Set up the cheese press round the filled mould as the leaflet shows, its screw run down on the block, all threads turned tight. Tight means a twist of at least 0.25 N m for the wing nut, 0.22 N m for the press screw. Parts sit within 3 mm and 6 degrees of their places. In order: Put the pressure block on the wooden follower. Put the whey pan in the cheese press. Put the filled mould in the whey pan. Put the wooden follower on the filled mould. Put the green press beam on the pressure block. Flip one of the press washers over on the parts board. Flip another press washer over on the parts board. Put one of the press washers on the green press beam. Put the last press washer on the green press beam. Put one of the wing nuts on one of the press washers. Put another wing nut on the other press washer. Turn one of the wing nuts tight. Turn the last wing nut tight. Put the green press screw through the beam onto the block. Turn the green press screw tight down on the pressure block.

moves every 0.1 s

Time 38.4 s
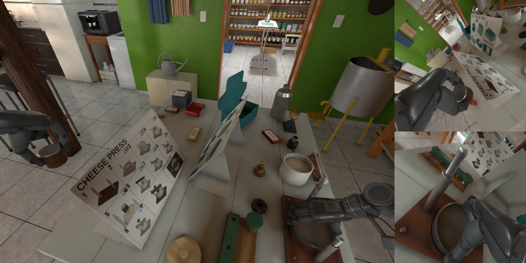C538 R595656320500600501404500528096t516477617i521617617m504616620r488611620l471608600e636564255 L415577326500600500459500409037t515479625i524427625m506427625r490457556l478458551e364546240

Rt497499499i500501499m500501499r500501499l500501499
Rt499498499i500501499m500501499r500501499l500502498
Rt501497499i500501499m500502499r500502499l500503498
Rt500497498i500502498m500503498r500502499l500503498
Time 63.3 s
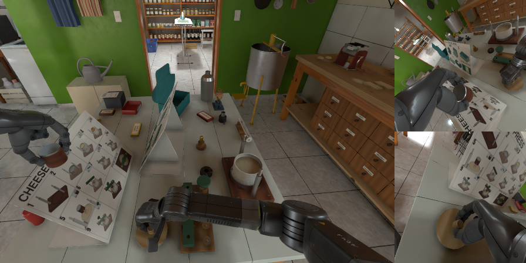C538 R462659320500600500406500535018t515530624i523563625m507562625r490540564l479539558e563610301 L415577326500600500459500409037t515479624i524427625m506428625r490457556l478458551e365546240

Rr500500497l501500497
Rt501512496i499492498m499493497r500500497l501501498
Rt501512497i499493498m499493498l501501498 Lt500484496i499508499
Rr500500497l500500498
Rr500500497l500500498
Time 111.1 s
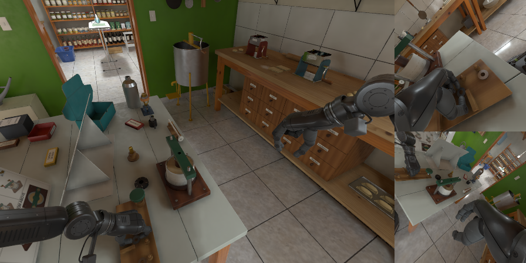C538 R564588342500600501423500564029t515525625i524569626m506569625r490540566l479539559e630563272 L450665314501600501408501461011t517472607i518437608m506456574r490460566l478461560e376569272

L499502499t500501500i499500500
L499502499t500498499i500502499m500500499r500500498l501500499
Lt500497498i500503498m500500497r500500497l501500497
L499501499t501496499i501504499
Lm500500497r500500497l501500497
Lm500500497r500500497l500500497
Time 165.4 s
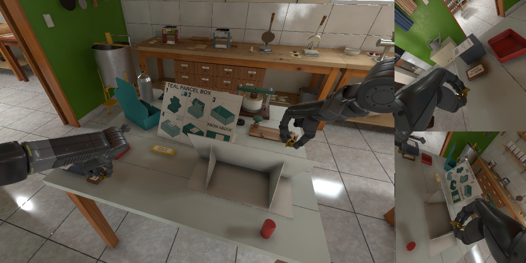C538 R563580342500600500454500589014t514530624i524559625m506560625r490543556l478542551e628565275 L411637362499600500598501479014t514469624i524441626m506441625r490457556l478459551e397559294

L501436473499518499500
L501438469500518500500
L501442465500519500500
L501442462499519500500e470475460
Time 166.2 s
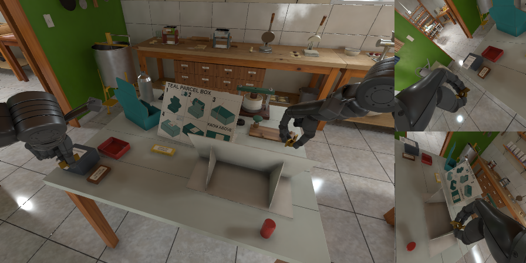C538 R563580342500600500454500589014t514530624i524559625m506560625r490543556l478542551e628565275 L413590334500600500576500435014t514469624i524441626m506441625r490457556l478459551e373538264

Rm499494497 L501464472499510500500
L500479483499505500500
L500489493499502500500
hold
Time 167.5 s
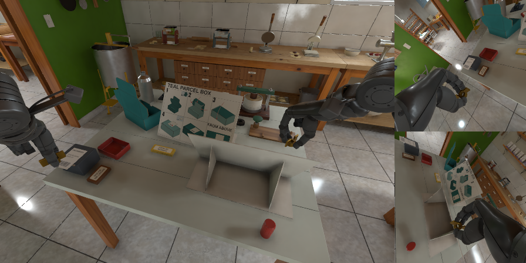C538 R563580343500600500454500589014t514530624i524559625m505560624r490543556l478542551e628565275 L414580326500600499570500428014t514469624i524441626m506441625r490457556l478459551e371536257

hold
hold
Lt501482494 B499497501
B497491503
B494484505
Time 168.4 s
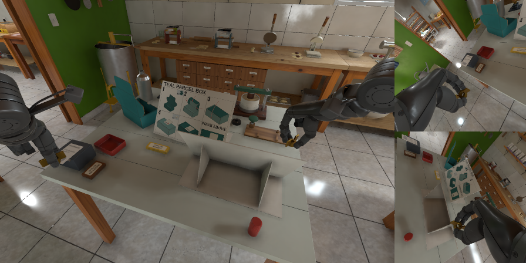C538 R564580343500600500454500589014t514530624i524559625m505560624r490543556l478542551e627565275 L414580326500600500570500428014t513470625i524442625m506441625r490457556l478459551e369536259

B485454515
Lm500505498 B483448517
B482443518
Lt503485496 B480439520
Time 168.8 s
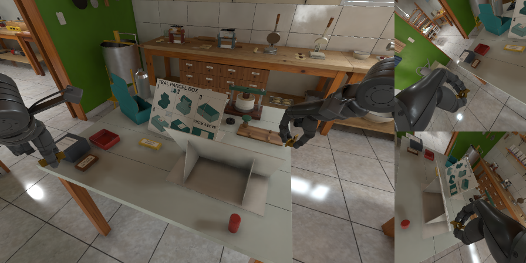C538 R563580343500600500454500589014t514530624i524559625m505560624r490543556l478542551e627565275 L414581326500600499570500428014t513470625i524442625m506441625r490457556l478459551e368536259

B479436521
Lt503484496m500506498 B479433522
Lm500506497 B478431522
Li498508497 B478430522
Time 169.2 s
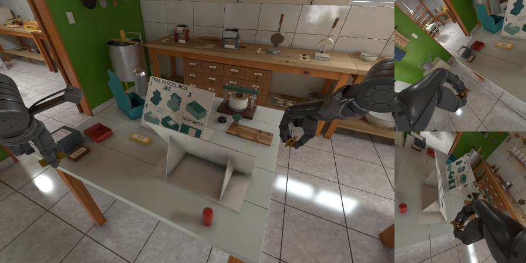C538 R563580343500600500454500589014t514530624i524559625m505560624r490543556l478542551e629565276 L414580326500600500570500428014t513470625i524442625m506440625r490457556l478459551e371536257

Lt503484495m500507497 B478429523
B478429523
Lt503483495i498509497 B477429523
B478431522
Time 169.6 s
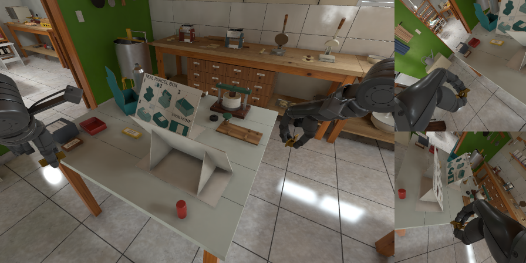C538 R563580343500600500454500589014t514530624i524559625m505560624r490543556l478542551e625565275 L414580326500600499570500428014t514470625i524441625m507440625r490457556l478459551e367536259

Lm499508497 B479433522
B480435521
Lt503482495 B480439520
Li498510496m499508496 B481443519
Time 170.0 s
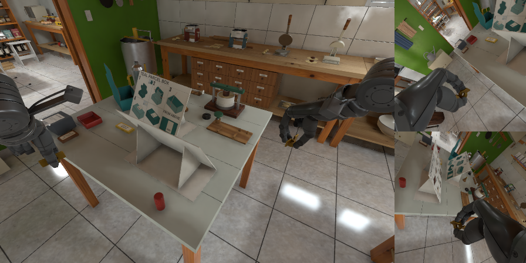C538 R563580343500600500454500589014t514530624i524559625m505560624r490543556l478542551e625565275 L414580326500600499570500428014t514470625i523441626m506440625r490457556l478459551e367536259

Lt503482494 B483448517
B485453515
B487458513
B488463512
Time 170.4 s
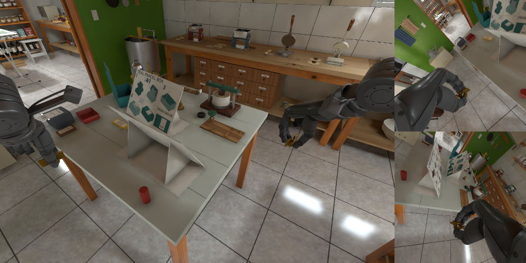C538 R563580343500600500454500589014t514530624i524559625m505560624r490543556l478542551e626565276 L413580326500600500570500428014t514470625i523441625m506441625r490457556l478459551e368536258

B490469510
B492477508
B494483506
B497490503
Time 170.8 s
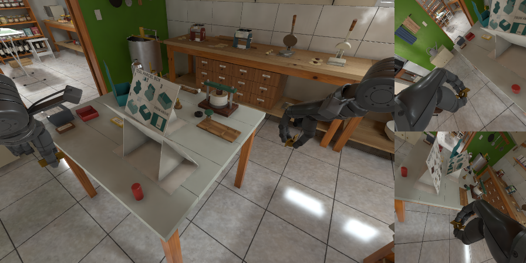C538 R563580343500600500454500589014t514530624i524559625m505560624r490543556l478542551e627565276 L413580326500600500570500428014t514470625i523441625m506441625r490457556l478459551e369537258

hold
B502497500
B506493501
B510488502
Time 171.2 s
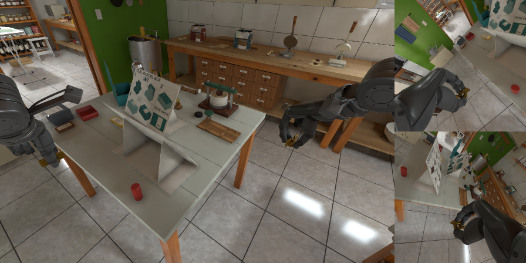C538 R563580343500600500454500589014t514530624i524559625m505560624r490543556l478542551e630565276 L414581326500600500570500428014t514470625i523441625m506441625r490457556l478459551e372536258

B515483502
B518478503
B522473503
B525469504
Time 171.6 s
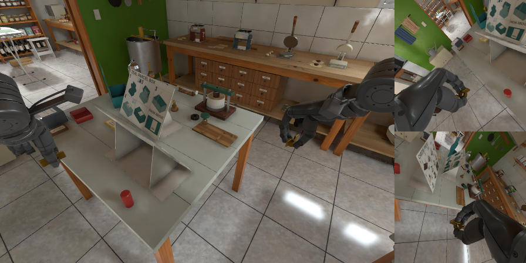C538 R563580343500600500454500589014t514530624i524559625m505560624r490543556l478542551e629565276 L414580326500600500570500428014t514470625i523441625m506441625r490457556l478459551e371536258

B529465504
B532462505
Lt502481494m500507497 B536458505
B538455506
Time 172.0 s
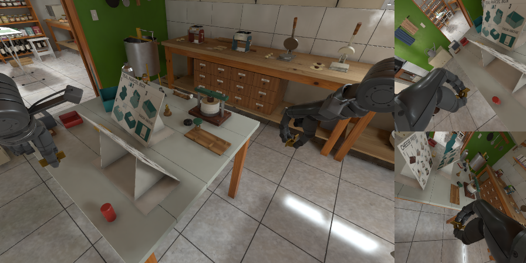C538 R563580343500600500454500589014t514530624i524559625m505560624r490543556l478542551e627565273 L414580326500600500570500428014t514470625i523441625m506441625r490457556l478459551e369536256

B540452506
B543449507
B545447507
B546445507
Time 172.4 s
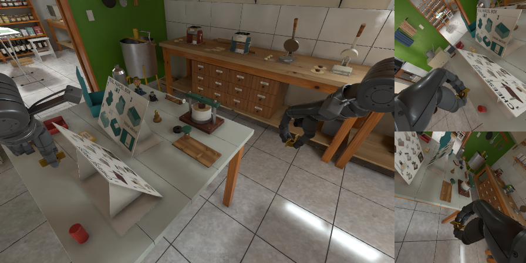C538 R563580343500600500454500589014t514530624i524559625m505560624r490543556l478542551e626565273 L414580326500600500570500428014t513470624i523441625m506441625r490457556l478459551e368536255

B548442507
B549441508
B550440508
B550440508
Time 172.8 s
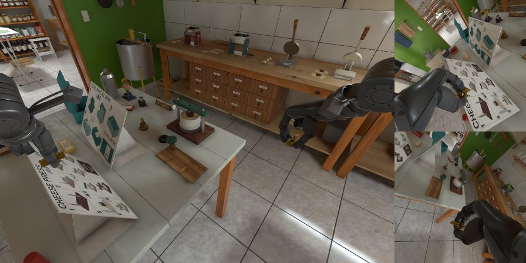C538 R563580343500600500454500589014t514530624i524559625m505560624r490543556l478542551e626565272 L414580326500600499570500428014t513470624i523441625m506441625r490457556l478459551e368536255

B550440507
B550441507
Rt500511497 B549441507
B548443508
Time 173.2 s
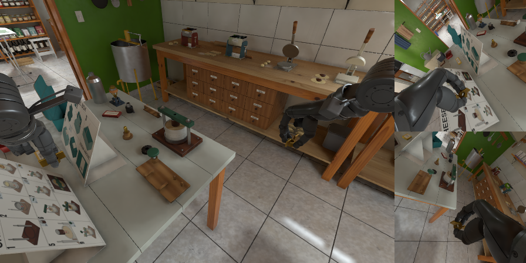C538 R563580343500600500454500589014t514530624i524559625m505560624r490543556l478542551e628565275 L414580326500600499570500428014t513470624i523441625m506441625r490457556l478459551e370536257

B548443508
B546445507
B544447506
B541451506
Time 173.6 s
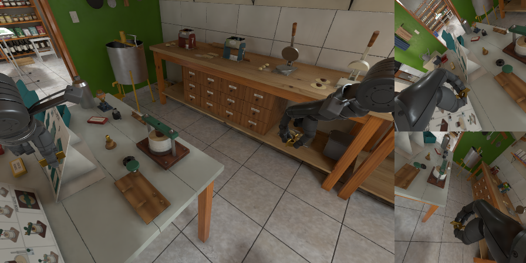C538 R563580343500600500454500589014t514530624i524558625m505560624r490543556l478542551e626565272 L414580326500600499570500428014t513470624i523441625m506441625r490457556l478459551e368536255

B539453506
B536457506
B534460505
B531463505
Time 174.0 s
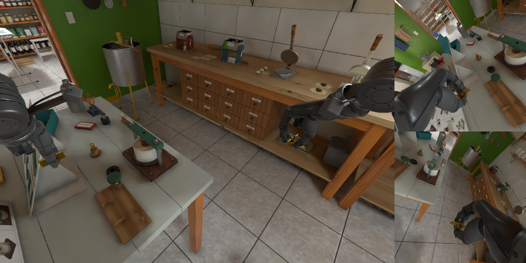C538 R563580343500600500454500589014t514530624i524558625m505560624r490543556l478542551e627565273 L414580326500600499570500428014t513470624i523441625m506441625r490457556l478459551e368536255

B527467504
B524471504
B520476503
B516481503
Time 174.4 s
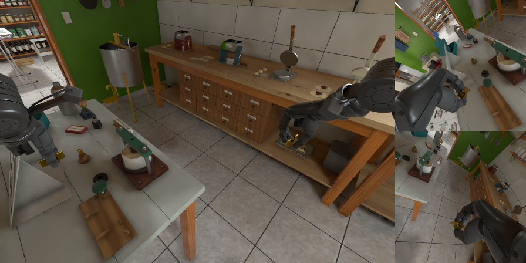C538 R563580342500600500454500589014t514530624i524558625m505560624r490543556l478542551e627565274 L413580326500600499570500428014t513470624i523441625m506441625r490457556l478459551e369536256

B512485502
B509490501
B505495500
hold
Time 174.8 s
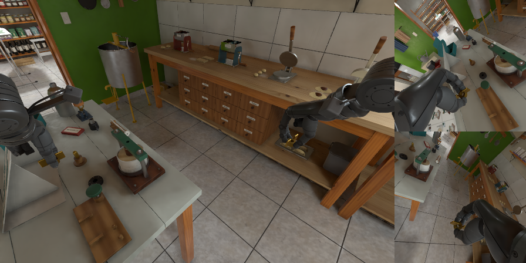C538 R563580342500600500454500589014t514530624i524558625m505560624r490543556l478542551e628565275 L413580326500600499570500428014t513470624i523441625m506441625r490457556l478459551e370536257

hold
hold
hold
hold
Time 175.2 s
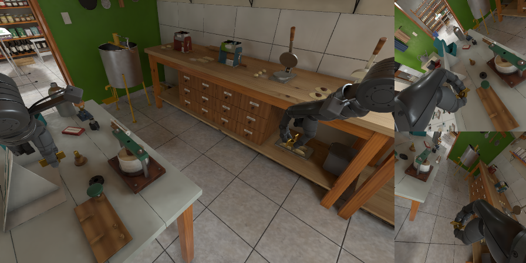C538 R563580343500600500454500589014t514530624i524558625m505560624r490543556l478542551e629565276 L414580326500600500570500428014t513470624i523441625m506441625r490457556l478459551e371536258

L501500502
L505504508
L511508516501500500500
L519515527
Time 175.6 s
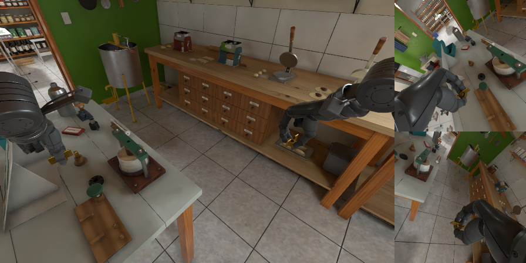C538 R563580343500600500454500589014t514530624i524558625m505560624r490543556l478542551e629565276 L417583331500600500570500428014t513470624i523441625m506441625r490457556l478459551e372536261

L526520537500499500500
L530524543
L531524546e533500545
L531524546501499500500
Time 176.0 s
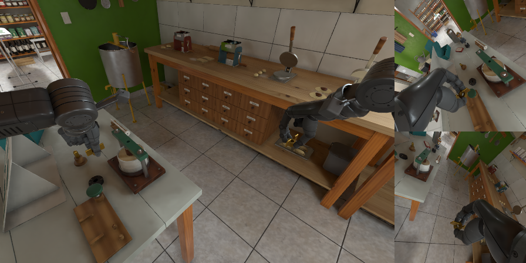C538 R563580343500600500454500589014t514530624i524558625m505560624r490543556l478542551e628565275 L428592348500600499570500429014t513470624i523441625m506441625r490457556l478459551e383536278

L531524545
L531526544
Rt502510498m501494498 L530526544
L528529541501499500500
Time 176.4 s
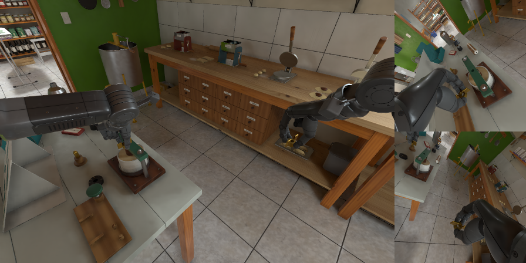C538 R563580343500600500454500589014t514530624i524558625m506560625r490543556l478542551e628565275 L441604366500600499571500430014t513470624i523441625m506441625r490457556l478459551e399541294

L523531535e538517525
L515529523
L506522510
L500513501
